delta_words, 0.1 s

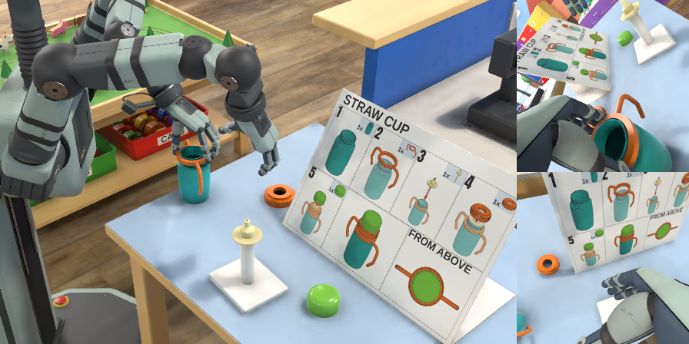R -21 660 1031, -42 77 48, 79 57 -21, 81, tips 12 -8 104, 18 88 105, 3 88 105, -10 88 102. L -133 790 1205, 3 100 -6, -92 5 38, 64, tips 13 1 105, 18 -77 108, 3 -75 105, -10 -74 102. Base. Camera 902, 0 57 82, 100 0 0

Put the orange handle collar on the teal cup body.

R right 0 tipaway 0t500501500i500500500m500500500r500500500 L down 4 close 15t499488501i500503500m501509499r500499500 B500500500
